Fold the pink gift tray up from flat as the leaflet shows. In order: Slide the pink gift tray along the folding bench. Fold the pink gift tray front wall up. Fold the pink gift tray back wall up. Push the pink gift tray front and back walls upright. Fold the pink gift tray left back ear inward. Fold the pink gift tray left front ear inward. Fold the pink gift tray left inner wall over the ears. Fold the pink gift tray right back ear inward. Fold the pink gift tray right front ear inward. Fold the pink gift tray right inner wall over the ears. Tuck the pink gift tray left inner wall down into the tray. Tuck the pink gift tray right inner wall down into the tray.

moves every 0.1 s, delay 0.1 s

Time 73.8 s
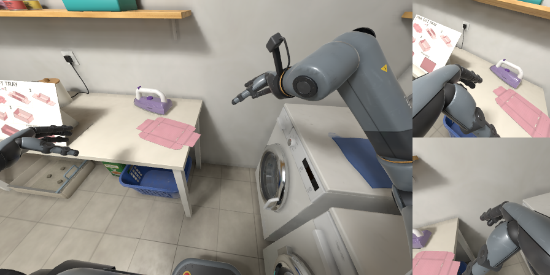C545 R530556354435567537553504585096t517487622i529606624m506607625r482607621e612573276 L397579324558561554566503425096t517513622i529394624m506393625r482393621e396596204

hold
B500500502
B500500507
B500500514
B500500523
R499500500 L499500499 B500500530
B500500536
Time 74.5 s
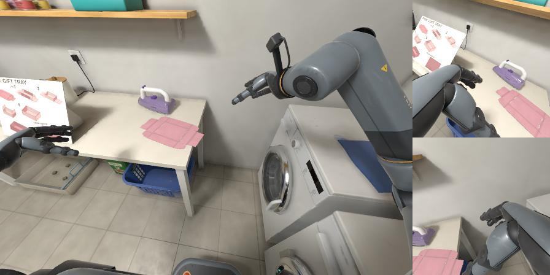C545 R530556354435567537553504585096t517487622i529606624m506607625r482607621e612573276 L397579324558561554566503425096t517513622i529394624m506393625r482393621e396596204

R499500500 B500500542
B500500548
R499500500 B500500554
L499500499 B500500558
B500500564
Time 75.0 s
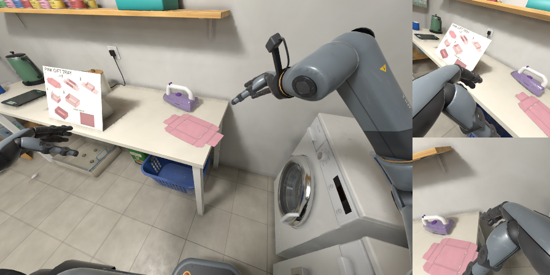C545 R530556354435567537553504585096t517487622i529606624m506607625r482607621e612573276 L397579324558561554566503425096t517513622i529394624m506393625r482393621e396596203

B500500568
B500500573
R499499500 B500500576
B500500579
B500500582
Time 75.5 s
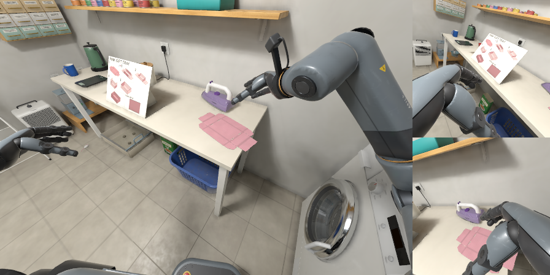C545 R530556354435567537553504585096t517487622i529606624m506607625r482607621e611573276 L397579324559561554566503425096t517513622i529394624m506393625r482393621e397597203

B500500584
B500500585
B500500585
B500500586
B500500585
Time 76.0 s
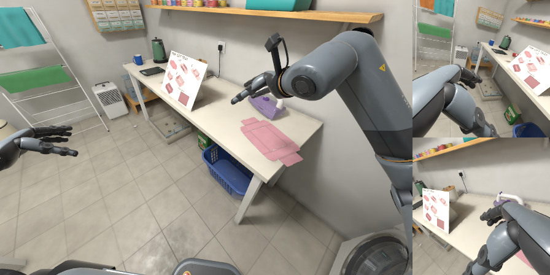C545 R530556354435567537553504585096t517487622i529606623m506607625r482607621e611573276 L397579324559561554566503425096t517513622i529394624m506393625r482393621e397597203

B500500583
B500500581
B500500579
B500500576
B500500573
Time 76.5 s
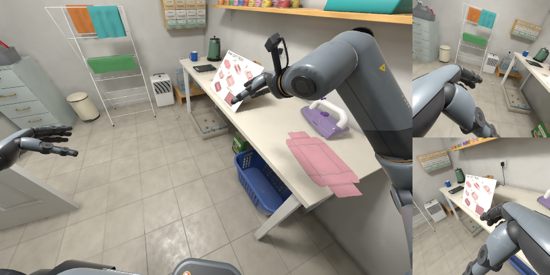C545 R530556354435567537553504585096t517487622i529606624m506607625r482607621e612573276 L397579324559561554566503425096t517513622i529394624m506393625r482393621e397597203

B500500568
B500500564
R501500499 B500500558
B500500553
B500500547
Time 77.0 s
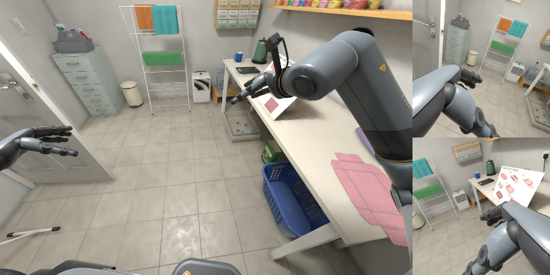C545 R530556354435567537553504585096t517487622i529606624m506607625r482607621e612573276 L397579324559561554566503425096t517513622i529394624m506393625r482393621e397597203

R501500500 B500500541
B500500534
L501500501 B500500527
B500500520
R501500500 B500500513
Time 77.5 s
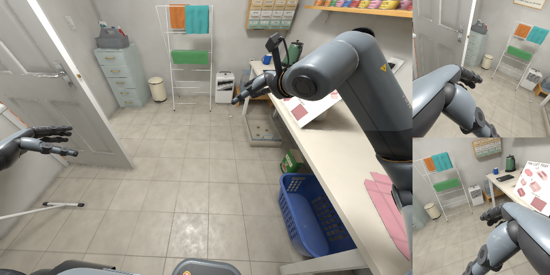C545 R530556354435567537553504585096t517487622i529606624m506607625r482607621e612573276 L397580324559561554566503425096t517513622i529394624m506393625r482393621e397597203

L501500501 B500500506
B505500501
R501500500 B516500500
B530500500
B543500499
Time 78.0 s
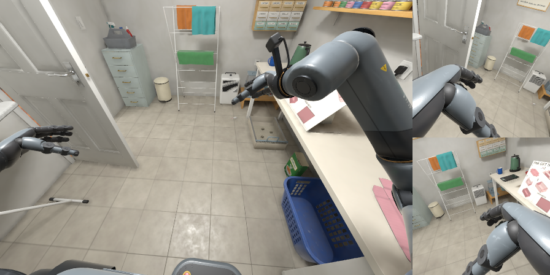C545 R530556354435566538553503585096t517487622i529606624m506607625r482607621e612573277 L397579325559561554566504425096t517513622i529394624m506393625r482393621e397597205

B552500499
B558500499
B561500500
L500499499 B559500500
B553500500
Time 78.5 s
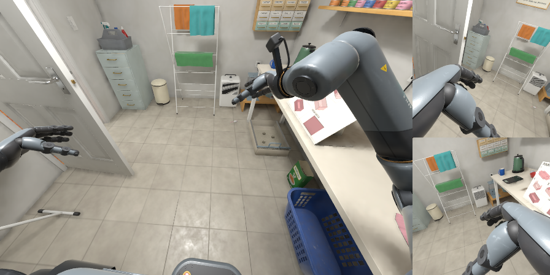C545 R530556354435567537553504585096t517487622i529606624m506607625r482607621e612573276 L397580324559561554566503425096t517513622i529394624m506393625r482393621e396597204

B544500500
B533500500
B519500500
B506500499
B500500494
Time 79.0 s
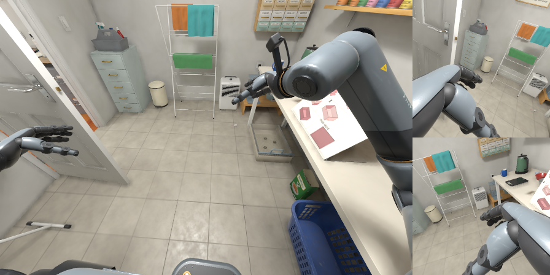C545 R530557354435567537553504585096t517487622i529606623m506607625r482607621e612573275 L397580324559561553566503425096t517513622i529394623m506393625r482393621e396596202

R500498496 B499500487
B499500479
L502501503 B500500472
B500500466
R501500499 B500500460
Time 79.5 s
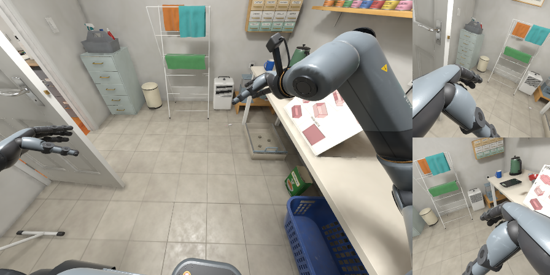C545 R530556354435567537553504585096t517487622i529606623m506607625r482607621e612573275 L397580324559561554566503425096t517513622i529394624m506393625r482393621e396596203

B500500454
B500500448
R501500501 L501500501 B500500443
B500500438
B500500433
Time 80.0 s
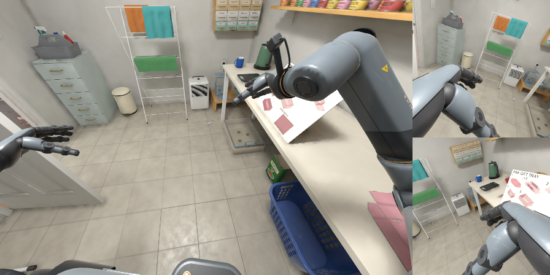C545 R530556354435567537553504585096t517487622i529606623m506607625r482607621e612573275 L398580324559561554566503425096t517513622i529394623m506393625r482393621e396596204

R501500499 B500500429
B500500425
B500500422
B500500419
B500500417
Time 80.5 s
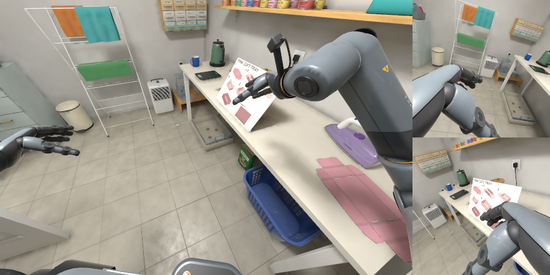C545 R531556354435567537553504585096t517487622i529606623m506607625r482607621e612573275 L398580325559561554566503425096t517513622i529394624m506393625r482393621e396596204

B500500415
L501499500 B500500414
B500500414
L500500500 B500500415
B500500416
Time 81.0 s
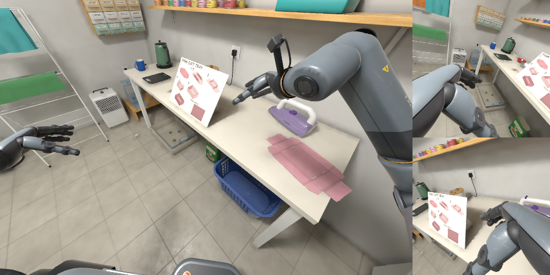C545 R531556354435567537553504585096t517487622i529606623m506607625r482607621e612573275 L398579325559561553566503425096t517513622i529394623m506393625r482393621e396596204

B500500417
B500500419
B500500422
B500500426
B500500429
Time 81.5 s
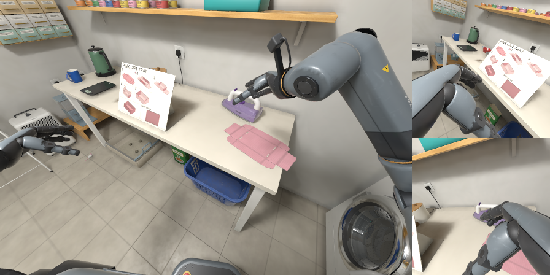C545 R531556354435567537553504585096t517487622i529606623m506607625r482607621e612573275 L398579325559561553566503425096t517513622i529394624m506393625r482393621e396596204

B500500434
B500500439
B500500444
L499500499 B500500449
B500500455
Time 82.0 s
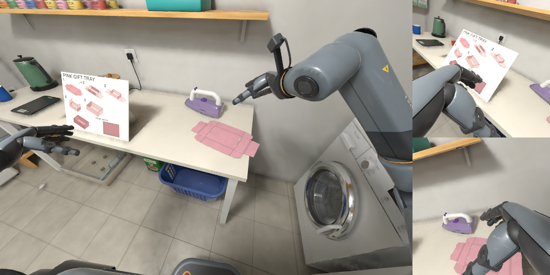C545 R531556354435567537553504585096t517487622i529606623m506607625r482607621e612573275 L398579325559561553566503425096t517513622i529394624m506393625r482393621e396596204

R499499500 B500500462
B500500468
R499500500 B500500475
B500500482
R499500500 L499500499 B500500489
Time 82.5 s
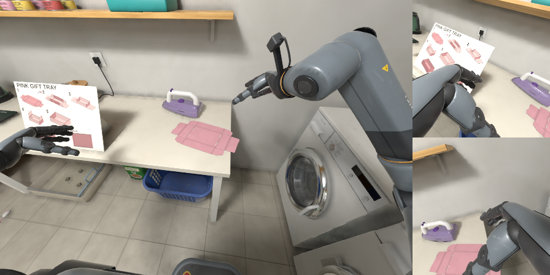C545 R530556354435567537553504585096t517487622i529606623m506607625r482607621e612573275 L398580324558561554566503425096t517513622i529394624m506393625r482393621e396596204

hold
hold
hold
Lt505497501i500497499m500499500 B500500500
Lt534477502i501491496m500492499r500497499
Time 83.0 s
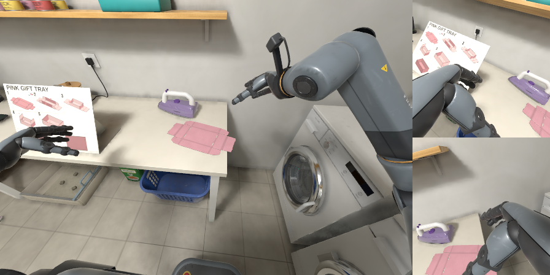C545 R530556354435567537553504585096t517487622i529606623m506607625r482607621e612573276 L397580324559561554566503425096t517513622i529394624m506393625r482393621e396596204

Lt557447490i503476486m500480496r499488495
Lt554420470i504468477m500463484r498476488
Lt518410454i503471475m500465480r497473484
Lt489432460i502484484m500480486r497476482
Lm500490491
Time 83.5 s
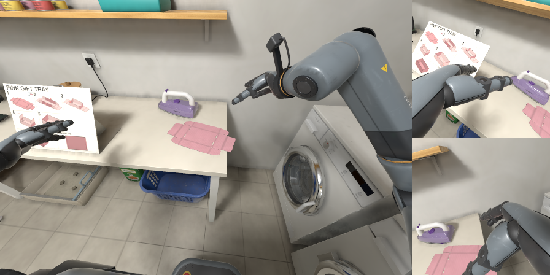C545 R530556354435567537553504585096t517487622i529606623m506607625r482607621e612573276 L397580324559561554566503425059t583437597i533363604m506358612r480371611e396596204

Lt491491496i500502501m500497497r499493493
Lt495505506i498521517m500520513r501506505
Lt491520513i494551527m500569519r504544521
Lt479532511i492573521m500599488r508588505
Lt468542502i493569506m500582460r507590467
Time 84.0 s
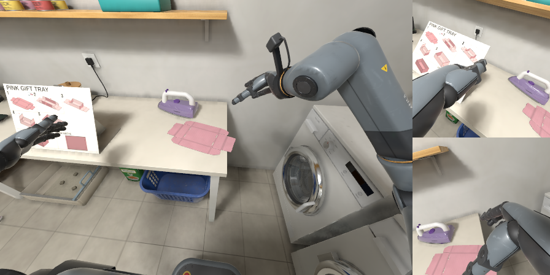C545 R530556354435567537553504585096t517487622i529606623m506607625r482607621e612573276 L397580324559561554566503425012t562407582i530383618m506374620r480369608e396596204

Lt470537496m500541457r504558451
Lt479525493
Lt488512496i500503498m500502493
Lt491505495i500497501m500500495r500501494
Rm500499500 Lt492504496m500500496r500500496
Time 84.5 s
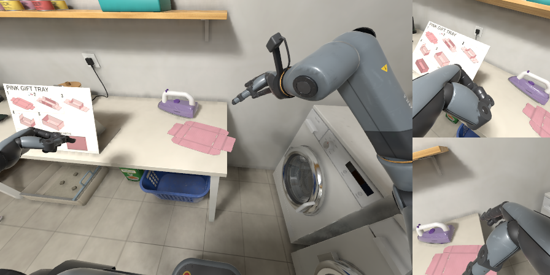C545 R530556354435567537553504585096t517487622i529606623m506607625r482607621e612573276 L397580324559561554566503425000t534452587i523461620m506456579r487460571e396596204

Rm500485500r501492501 Lt493504495i501492503
Rm500453486r503463497 Lt493504496i501490504
Ri500499500m500444466r505438472 Lt494504496
Rm500456454r504445451 Lt494504496i501488505
Rm500480463r502470454 Li501487505
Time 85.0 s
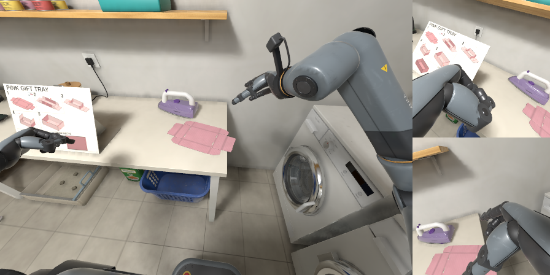C545 R530556354435567537553504585081t517487622i529606624m506563612r485569617e612573276 L397580324559561554566503425000t534456586i523465619m506456575r487460567e396596204

Lt495504496
Rr500499492 Lt495505496i501486506
Rr500500495 Lt495505497
R498500500500498504500t500505502i499490502r500501495 L502501503500500495500i501485506
R494500501499496511500t500511502i498484500 L507502507499501486500t496505496
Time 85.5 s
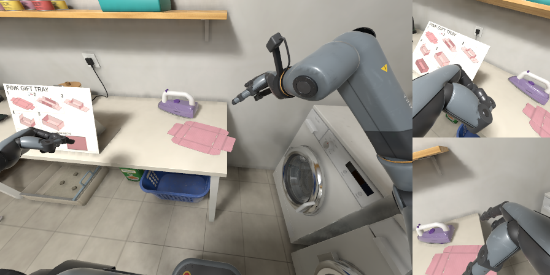C545 R530556354435567537553504585071t517487622i529605624m506543575r487540570e612573276 L397580324559561554566503425000t535457585i522465618m506456575r487460567e396596204

R491501502497494517500i499485498 L510503512497501478500
R490501502496493521500t500511500i499488492 L512504514496501474500
R490501502495492524500t500510496i499489486 L513504515495502472500
R490501502494492526500t500510491i499491487e486534493 L514505516493502470500
R489501502492492528500t500512485i500497493 L516505517491503469500
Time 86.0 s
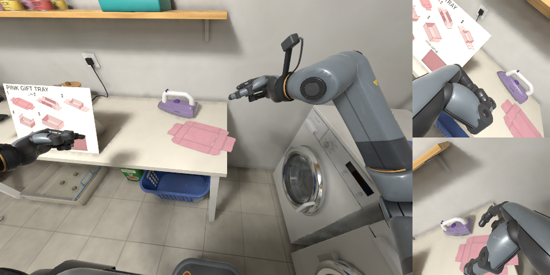C545 R525555354414544525539524589044t517502623i527582617m506543575r487541566e610583273 L403580330579536549559473424000t535459584i523463619m506456575r487460567e395600211

R488501502490492530500t500510492i500499500 L517506518489503469500t497503497
R489500502489492531500t500509500i499492497m500500498r500500498 L518506518487503469500i501493502
R489501501487492533500t500501497i500499499m500501500r500500501 L520507518484504468500
R489501501484492534500t500502498i500497499m500500499r500499500e466534493 L521507519481505468500i501493502
R490501503482492535500t500498495i500504501m500500501r500500501 L522507519479505470500t499502498i500495502
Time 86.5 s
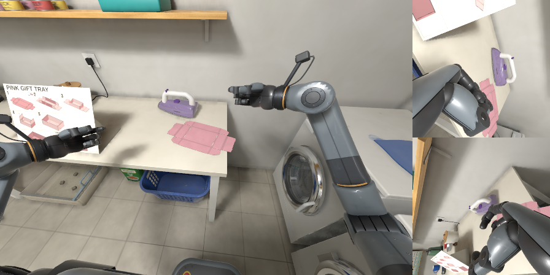C545 R518554354401493508503554584026t517517614i526573608m506544574r487541566e598601270 L413582340591494541525430433000t531459581i523453624m506456575r487460567e394604223

R490501504480492536500t500499497i500502500 L523507520477505471500t498500498i500497501
R490501503478492537500 L524507519474506472500i500499500
R491501503476492537500 L524507519471507474500t498499498i500502499
R492502504474492538500e469518487 L524507518469507476500t498499499
R493503506472491538500e484512487 L524507518467506479500t498498499i500501500
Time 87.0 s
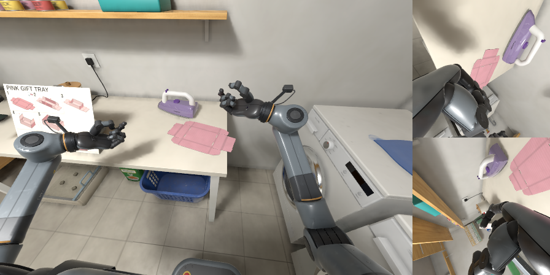C545 R514552356425434510449566555029t517515608i527577609m506544575r487540567e577616265 L426585350584464542474407473000t529459582i524451624m506456575r487460567e392604238

R495504507471491538500e490509487 L524508517466506482500t498498499
R496506508469492537500e481511485 L524507517464506484500t497498499i500501500
R495507509468492537500e469513483 L523507516463506487500
R494508510467493537500 L522508516462505490500
R495509510467493537500 L521508516462504492500t499499500i500501499
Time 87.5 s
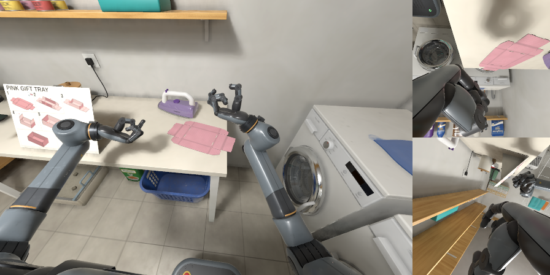C545 R513554362478415548406531513029t517515608i527577609m506544575r487540567e566622257 L438589360577469556444425535000t525457581i524452624m506456575r487460567e390599255

R496511510467494536500 L520507515461503494500
R496512511466495535500 L520507515461502497500i500501500
R496514511466496535500 L518507515462500500500i500502500
R495516511466497534500 L516507515463499501500
R494518511466499532500e493498504 L515506514463498502500i500501500
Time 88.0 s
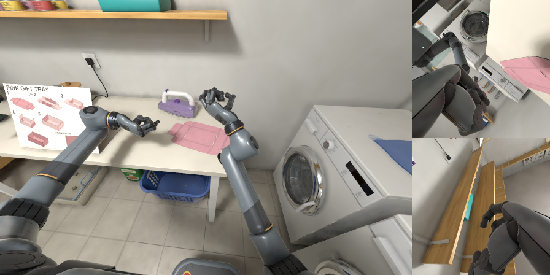C545 R512561369516460590406467502029t517515608i527577609m506544575r487540567e550625250 L449594369578506562441473576000t524456581i524453624m506456575r487460567e393592273

R495518511466500530500e507496515 L514506514464496504500
R497520510466502529500e517493524 L513506514466494506500
R495521509467504528500e519490529 L511506514467493506500
R495521507468506526500e517486533 L509505514469492506500
R495522506468507523500e514483534 L508504514470490507500
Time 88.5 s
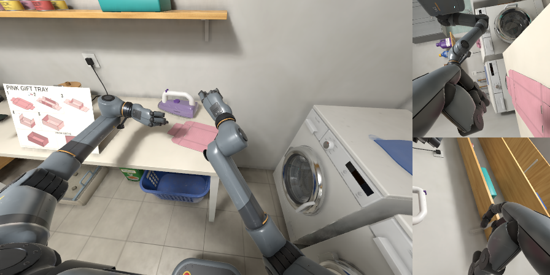C545 R509575375520532593437432537029t517515608i527577609m506544575r487540567e553622258 L456599376572550549435521573000t524456581i523453624m506456575r487460567e399585288

R495521505469507520500e510481534 L507503514472489507500
R495521504470508518500e506479532 L506503513474488506500
R494521502471509516500e504478530 L504502512476487506500
R494520501472510513500e504477529 L503501512478487506500
R495518500474510511500e503476527 L502501511480487505500
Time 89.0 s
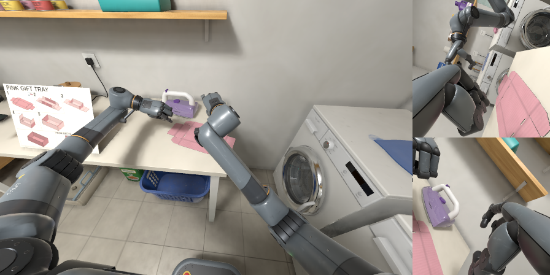C545 R506589377509582557469448580029t517515608i527577609m506544575r487540567e558612275 L459602383556578529419543541000t524456581i523453624m506456575r487460567e406579298

R496517499476510509500e501477523 L502501510481487504500
R496516498477510507500e500478520 L501500510483487504500
R496515498479510505500e500478519 L500499509485487503500
R497513498481509504500e500479517 L499500507487488502500
R498512498483508503500e499481514 L499499506489488502500
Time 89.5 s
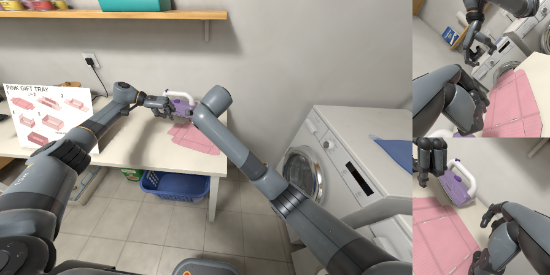C545 R503599374502599514493486599029t517515608i527577609m506544575r487540567e559600288 L459603388545589511411544504000t524456581i523453624m506456575r487460567e411575302

R499508498488506501500e498486510 L499499504492491502500
R499503499e499494504
hold
L500499500
hold
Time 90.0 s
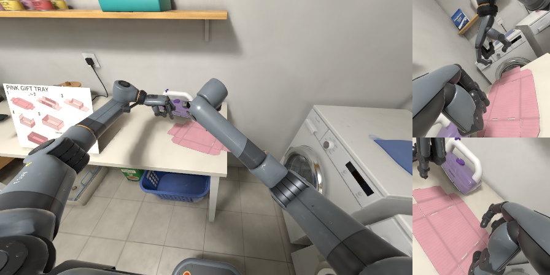C545 R502603373500600497501503600029t517515608i527577609m506544575r487540567e558594292 L459603390541591506410542488000t524456581i523453624m506456575r487460567e410574302

R505506500497500500500e506498501 L509507501500498499500
R514518500492500501500e516494503 L524520503500495498500
R522525501488500501500e522492503 L533529504501493497500
R524527501487500501500e517494502 L535529504501492497500
R523527501487500500500 L531527503501491497500
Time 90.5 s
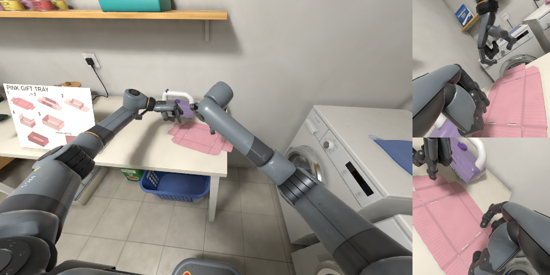C545 R508611373500599484501516599029t517515608i527577609m506544575r487540567e564592293 L469612391544589509413545482000t524456581i523453624m506456575r487460567e411579301

R522527501488500500500 L526525502501491497500
R522527501488500500500 L521523501501492497500
R523528502487500500500 L517521501502492497500
R518521501490500501500 L513519500502492498500
R508509500 L507517500501493498500
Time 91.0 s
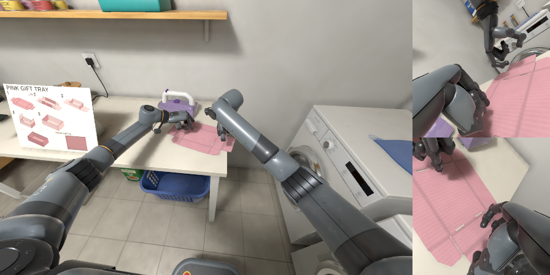C545 R520626373499592461501539592029t517515608i527577609m506544575r487540567e566591293 L481625393546587518419550469000t524456581i523453624m506456575r487460567e414589298

L503515499
R499499500500500499500 L501513499
L501512499500499500500
L501510500
L500506500
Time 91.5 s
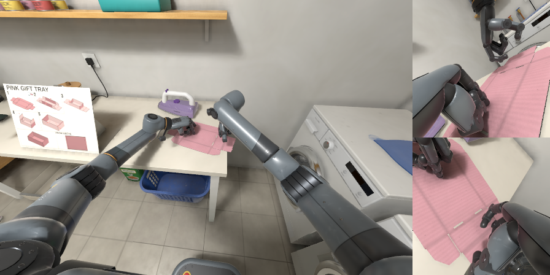C545 R521627373499591459501541591029t517515608i527577609m506544575r487540567e566591293 L483632393547586521421551465000t524456581i523453624m506456575r487460567e415593295

hold
hold
L500503500
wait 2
R501511501
R502520502
